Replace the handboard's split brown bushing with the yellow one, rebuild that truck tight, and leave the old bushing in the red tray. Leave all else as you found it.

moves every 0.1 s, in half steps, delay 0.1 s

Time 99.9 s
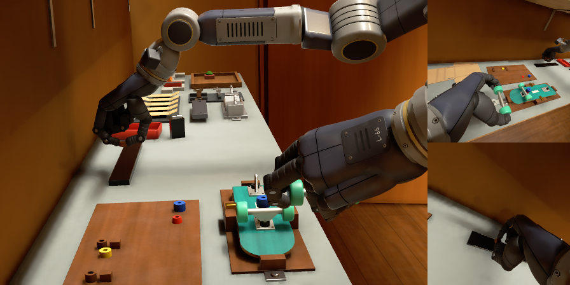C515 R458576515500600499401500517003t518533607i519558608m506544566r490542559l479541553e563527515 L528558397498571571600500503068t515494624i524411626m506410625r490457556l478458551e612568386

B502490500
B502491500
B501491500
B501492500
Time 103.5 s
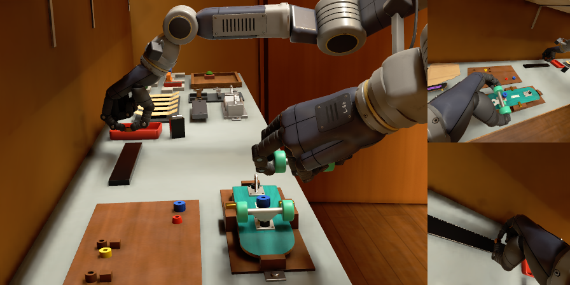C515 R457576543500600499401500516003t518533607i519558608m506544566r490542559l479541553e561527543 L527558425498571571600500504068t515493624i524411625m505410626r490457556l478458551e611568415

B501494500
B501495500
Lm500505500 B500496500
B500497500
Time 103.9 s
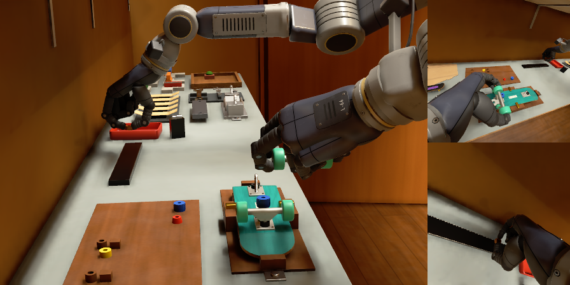C515 R457576545500600499401500516003t518533607i519558608m506544566r490542559l479541553e561527546 L527558428498571571600500504068t515493624i524411625m505410626r490457556l478458551e611568417

hold
Lt500488500
B500499500
hold
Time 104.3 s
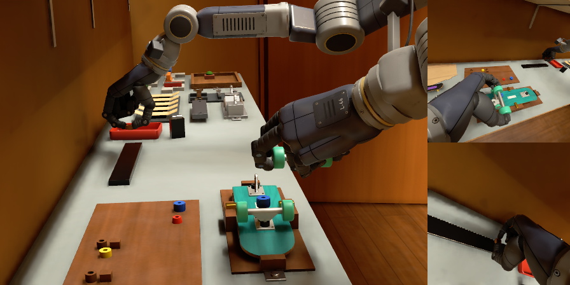C515 R457576546500600499401500516003t518533607i519558608m506544566r490542559l479541553e561527547 L527558429498571571600500504068t515493624i524411625m505410626r490457556l478458551e611568418

B501498500
B501496500
B501495500
Li500507500 B501494500
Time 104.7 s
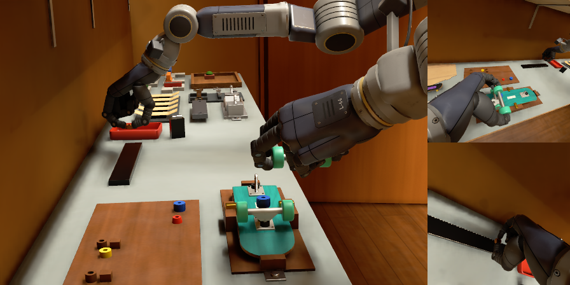C515 R457576547500600500401500516003t518533607i519558608m506544566r490542559l479541553e561527548 L527558430498571571600500504068t515493624i524411625m505410626r490457556l478458551e611568419

Lt501488499 B501494500
B501493500
Lt501488500 B501492500
B501491500
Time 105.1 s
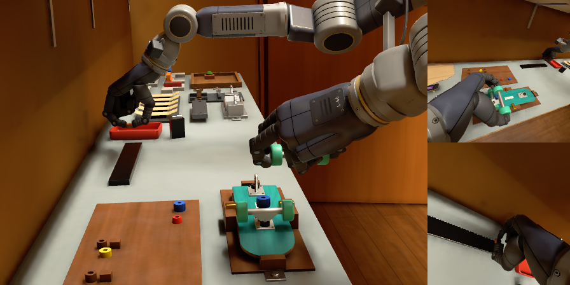C515 R457576550500600499401500516003t518533607i519558608m506544566r490542559l479541553e561527551 L527558433498571571600500504068t515493624i524411625m506410626r490457556l478458551e611568422

B501491500
B501491500
Lt502488500 B502490500
Lm500505499 B502490500
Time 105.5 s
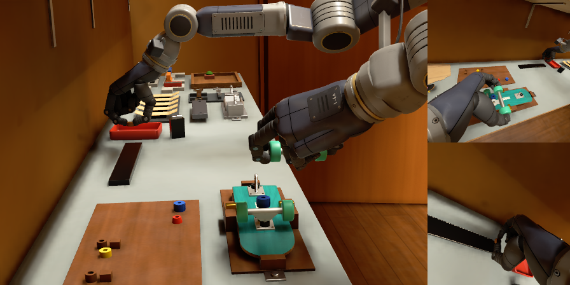C515 R457576554500600499401500516003t518533607i519558608m506544566r490542559l479541553e561527555 L527558437498571571600500504068t515494624i524411625m506410626r490457556l478458551e611568426

B501490500
B501490500
B502490500
Lt500487500 B502490500
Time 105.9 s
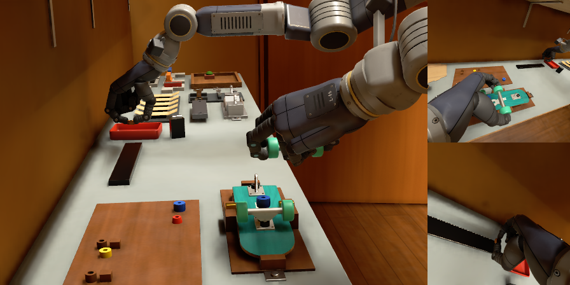C515 R456576559500600499401500516003t518533607i519558608m506544566r490542559l479541553e561527559 L527558441498571571600500504068t516494624i524411625m506410625r490457556l478458551e611568430

B501490500
B501491501
B501491501
Lm500505500 B501492500
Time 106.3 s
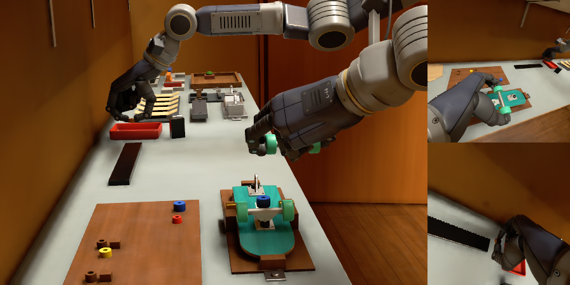C515 R456576563500600499401500516003t518533607i519558608m506544566r490542559l479541553e560527564 L526558446498571571600500504068t515494625i524411625m506410625r490457556l478458551e610568435

B501493500
B501493500
B501494500
B501495500
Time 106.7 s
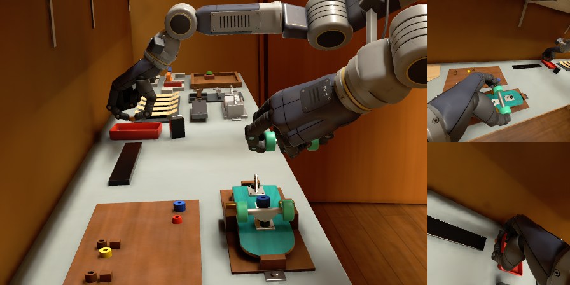C515 R456576566500600499401500516003t518533607i519558608m506544566r490542559l479541553e560527567 L526558449498571571600500504068t515494625i524411625m506410625r490457556l478458551e610568438

B501496500
B501497500
hold
B500499500
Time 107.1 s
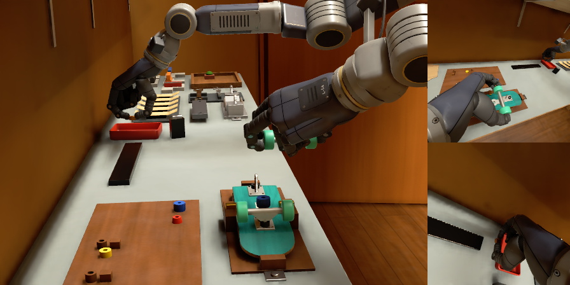C515 R456576568500600499401500516003t518533607i519558608m506544566r490542559l479541553e560527569 L526558451498571571600500504068t515494625i524411625m506410625r490457556l478458551e610568440

hold
B500498500
B500497500
Lt501488500 B500496500
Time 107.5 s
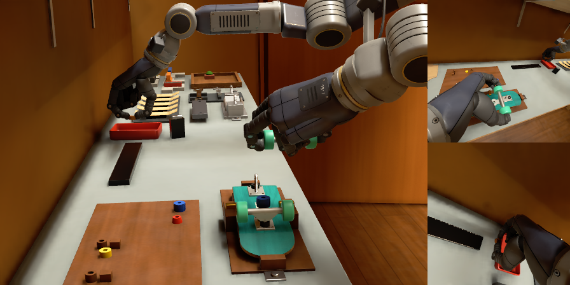C515 R456576569500600500401500516003t518533607i519558608m506544566r490542559l479541553e560527569 L526558451498571571600500504068t515494625i524411625m506410625r490457556l478458551e610568441

B501495500
B501494500
B501494500
B501493500
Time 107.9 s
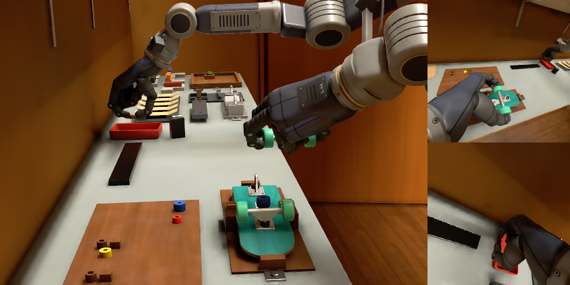C515 R456576571500600499401500516003t518533607i519558608m506544566r490542559l479541553e560527572 L526558453498571571600500504068t515494625i524411625m506410625r490457556l478458551e610568443

B502491500
B502491500
B501491500
B501490500
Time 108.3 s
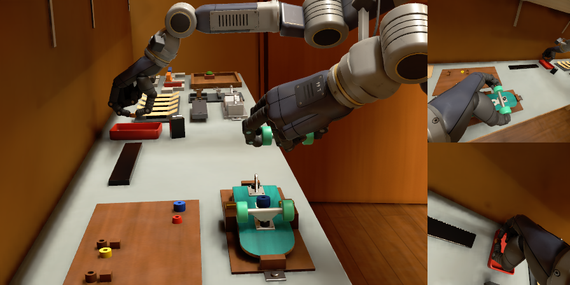C515 R455576574500600499401500516003t518533607i519558608m506544566r490542559l479541553e560527575 L526558457498571571600500504068t515494625i524411625m506410625r490457556l478458551e610568446

B501489500
B502490500
Li499507501 B502490500
B501490500
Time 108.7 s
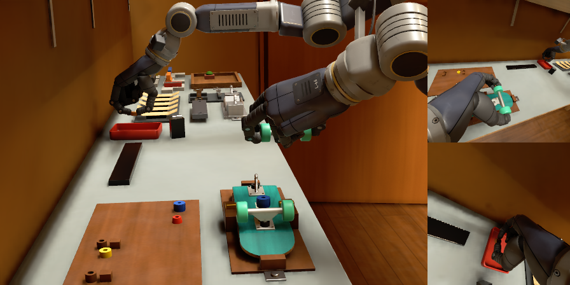C515 R455576579500600499401500516003t518533607i519558608m506544566r490542559l479541553e560527580 L526558462497571571600500504068t515494625i524411625m506410625r490457556l478458551e610568451

B501491500
Lt502488499 B501492500
B501492500
B501492500
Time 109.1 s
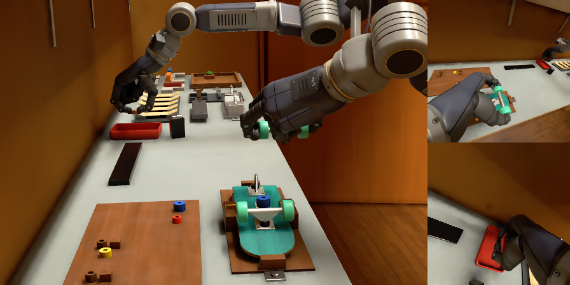C515 R455576583500600499401500516003t518533607i519558608m506544566r490542559l479541553e559527584 L526558466498571571600500504068t515494625i524411626m506410625r490457556l478458551e609568455

Lt501488500i500507500 B502493500
Lt500488500 B501494500
Rt500503498i500497499m500500501r500500501 B501496501
B500497501
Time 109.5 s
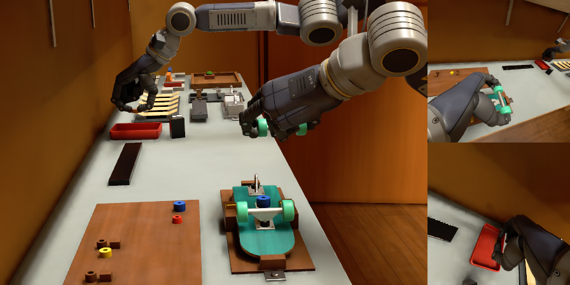C515 R455576587500600499401500516003t518533607i519558608m506544566r490542559l479541553e559527587 L525558469498571571600500504068t516494624i524411626m506410625r490457556l478458551e609568458

B500498500
hold
hold
hold
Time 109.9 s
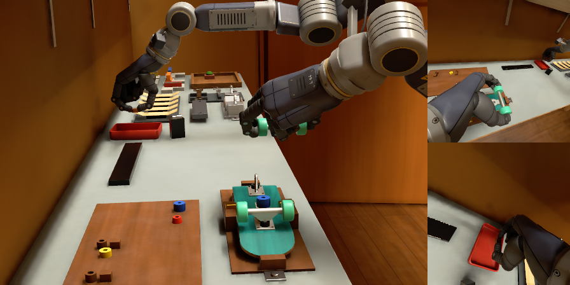C515 R455576587500600499401500516003t518534606i518559608m506544567r490542559l479541554e559527588 L525558470497571571600500504068t516494624i524411626m506410625r490457556l478458551e609568459

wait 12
Lt500487500
hold
hold
hold
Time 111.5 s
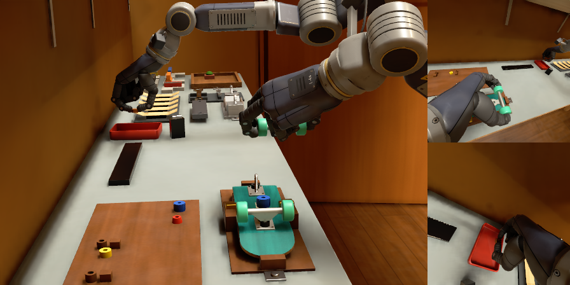C515 R455576587500600499401500516003t518534606i518559608m506544567r490542559l479541554e559527588 L525558470497571571600500504068t515494624i524411626m506410625r490457556l478458551e609568459

hold
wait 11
Rt500502499i501496498
hold
Lt501488500
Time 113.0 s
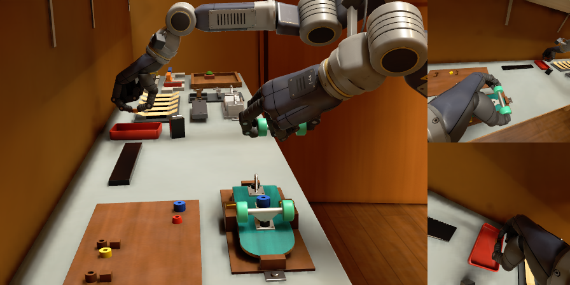C515 R455576587500600499401500516003t517534606i518558608m506544567r490542559l479541554e559527588 L525558470497571571600500504068t515494624i524411626m506410625r490457556l478458551e609568459

hold
hold
Li500506500
Lm499505500
hold
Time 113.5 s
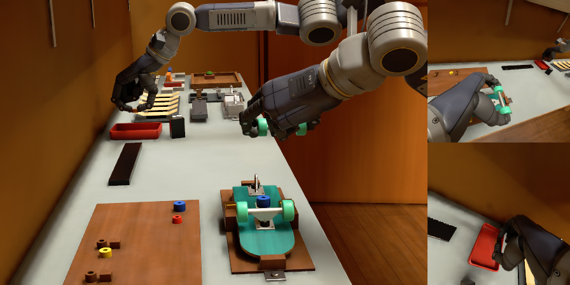C515 R455576587500600499401500516003t517534606i519558608m506544567r490542559l479541554e559527588 L525558470497571571600500504068t515494624i524411626m506410625r490457556l478458551e609568459

hold
hold
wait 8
Li499507500
hold
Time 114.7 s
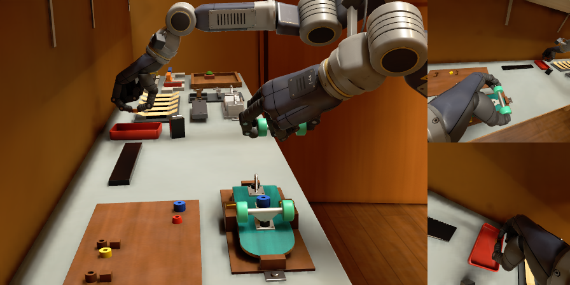C515 R455576587500600499401500516003t517534606i519558608m506544567r490542559l479541554e559527588 L525558470497571571600500504068t515494625i524411626m505410626r490457556l478458551e609568459

hold
hold
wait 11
Lm501505499
hold
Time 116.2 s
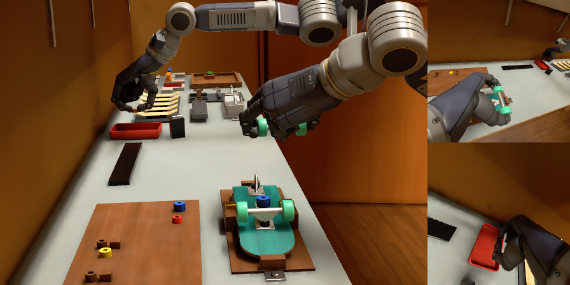C515 R455576587500600499401500516003t517534606i519558608m506544567r490542559l479541554e559527588 L525558470497571571600500504068t515494625i523411625m505410626r490457556l478458551e609568459

hold
Li500506500m500504500
hold
hold
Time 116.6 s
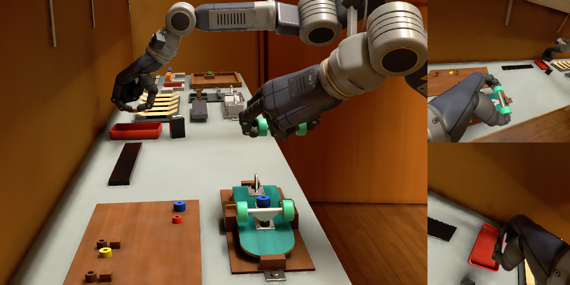C515 R455576587500600499401500516003t517534606i519558608m506544567r490542559l479541554e559527588 L525558470497571571600500504068t515494625i524411625m506410625r490457556l478458551e609568459

Lm499505500
hold
Rt501501500
R502506499 Lm500505500
R500516500
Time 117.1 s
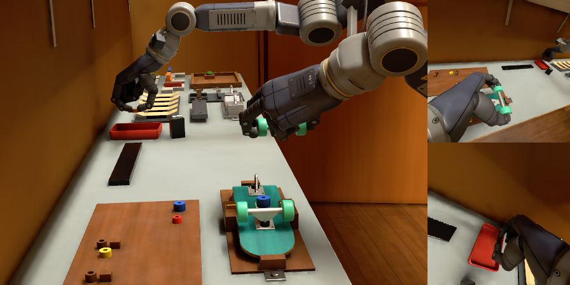C515 R455576587500600499401500516003t518533607i519558608m506544567r490542559l479541554e559527588 L525558470497571571600500504068t515494625i524411625m505410625r490457556l478458551e609568459

R499530498
R499542498
R500540500
R502528499
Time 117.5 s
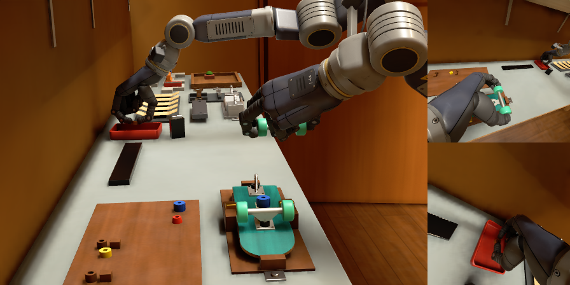C515 R454584587500600499401500516003t518533607i519558608m506544567r490542559l479541554e558528586 L525558470497571571600500504068t515494625i524411625m506410626r490457556l478458551e609568459

R503518497
R503510500
R503508500
R502506499
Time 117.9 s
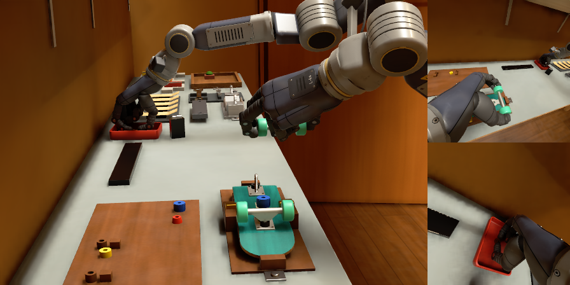C515 R454588587500600499401500516003t518533607i519558608m506544567r490542559l479541554e558529584 L525558470497571571600500504068t515494625i524411625m506410626r490457556l478458551e609568459

Rt500501499i500499499
Rt500499500i500501500
R504500499t500498500i500502500
Rt500496500i500503500
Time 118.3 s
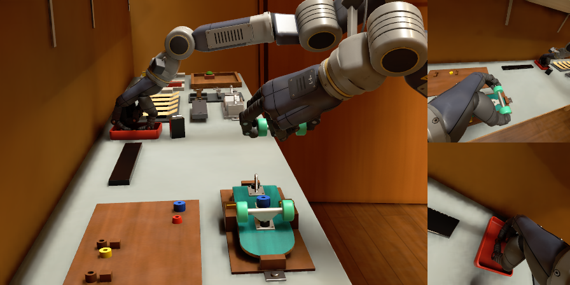C515 R454589587500600499401500516004t518532607i519559608m506544567r490542559l479541554e558530583 L525558470497571571600500504068t515493625i524411625m506410626r490457556l478458551e609568459

Rt500495501i500504500
Rt500496500
R502498499
hold
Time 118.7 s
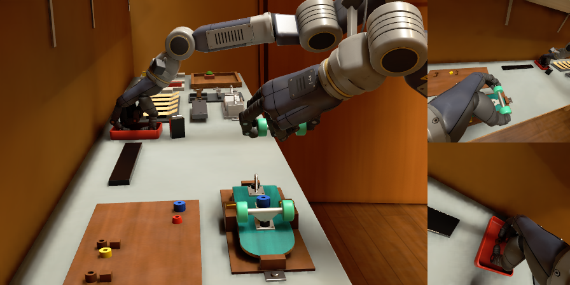C515 R454589587500600499401500516011t518528607i519563608m506544567r490542559l479541554e558530584 L525558470497571571600500504068t515494625i524411625m506410626r490457556l478458551e609568459

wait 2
Rt500501500i499501500
hold
Lt500488500
R503494500
R503484500
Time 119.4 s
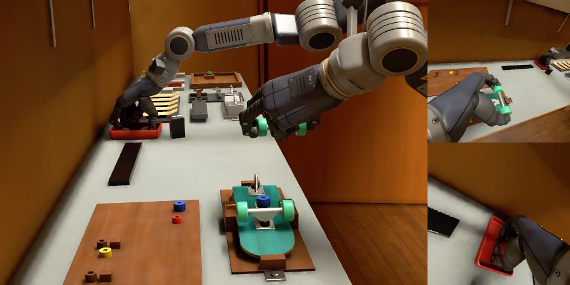C515 R454589587500600499401500516011t518528607i518564608m506544567r490542559l479541554e558530583 L525558470497571571600500504068t515493625i524411625m506410626r490457556l478458551e609568459

R502472499i500501500m500500503r500500502l500500502
R503464497m500499505r500499504l500498503 Lt501488499
R504458499t499501500m500499505r500499504
R503450497m500500504r500498503l500498503
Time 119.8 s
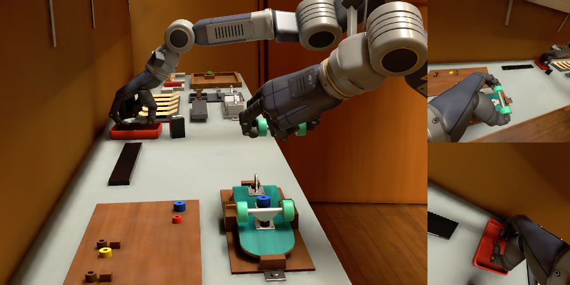C515 R454584587500600499401500516011t518528607i518565608m506544570r490542561l479540555e558529585 L525558470497571571600500504068t515493625i524411625m506410626r490457556l478458551e609568459

R505446490t499499500i499502500r500499503l500500502
R512458474i500502500m500500502
R519474455l501500502e508502509 L502496499
R526484435t500499500 L502490499
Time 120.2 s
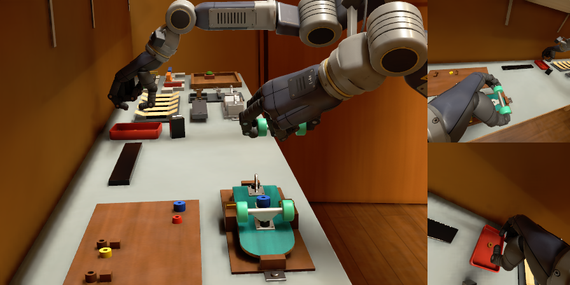C515 R455574585500600499401500516012t517528607i517566608m506544574r491540565l478539558e559528588 L525558470497571571600500504068t515493624i524411625m506410626r490457556l478458551e609568459

R533486422 L503486497
R538486409 L503484497
R539484405500498500500 L503482500
R544486404502494499500e501514489 L503482500
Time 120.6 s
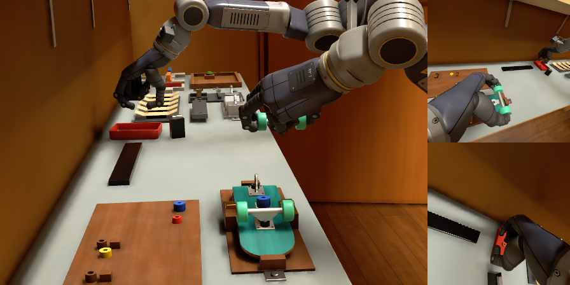C515 R461571568500600500401500516013t517527607i518567608m506543574r491540566l479539560e562532588 L525555470497571571600500504068t515493624i524411625m506410626r490457556l478458551e610569451

R545486405502490499500e498510489 L503484500
R545482408500486500500e498510486 L503486500
R546482410499484498500e497508484 L503488500e499494462
R548484408499484498500e493504482 L503492500e499496474
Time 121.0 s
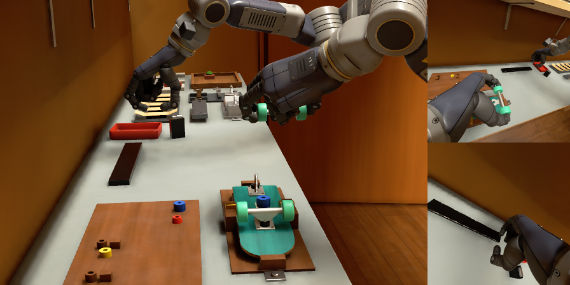C515 R471568547499600501400499509013t517527607i518567608m506543574r491540566l479539560e563535585 L525551470498571571600500504068t515493624i524411625m506410626r490457556l478458551e610569437

R548482408500484500500
R546482410500482500500
R544484417499484498500
R539486429499488498500
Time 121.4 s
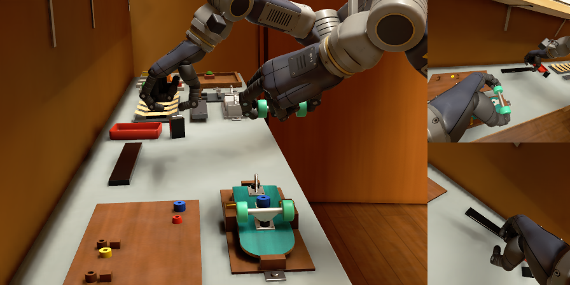C515 R481564526499600500400499496013t517527607i518567608m506543574r491540566l479539560e561536581 L525551470497571571600500504068t515493624i524411625m506410626r490457556l478458551e610568434

R529490445500490500500
R520494465500492500500e491494489
R513494481e493492498
R506496492
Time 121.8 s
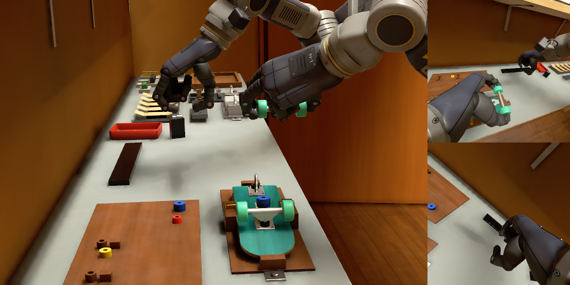C515 R488562514500600500401500488013t517527607i518567608m506543574r491540566l479539560e559536577 L525551470497571571600500504068t515493624i524411625m506410626r490457556l478458551e610568434

hold
hold
hold
Lt502488500
hold
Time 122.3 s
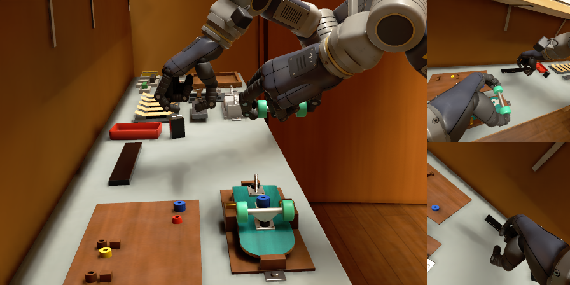C515 R488562512500600500401500488013t517527607i518567608m506543574r491540566l479539560e558535576 L525551470497571571600500504068t515493624i524411625m506410626r490457556l478458551e610568434

R503498503
Lt501488500
R501498502 Lt500488500
hold
hold
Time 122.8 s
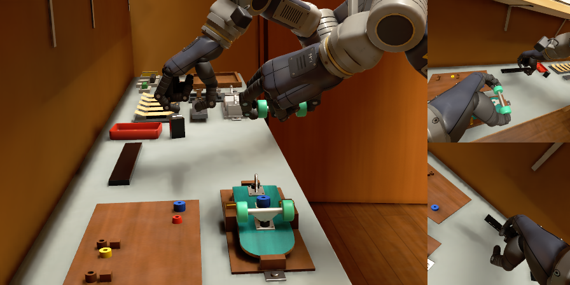C515 R488562513500600500401500488013t517527607i518567608m506543574r491540566l479539560e558536577 L525551470497571571600500504068t516493624i524410625m506410626r490457556l478458551e610568434

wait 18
Lt500488499
hold
hold
Lt500488500
hold
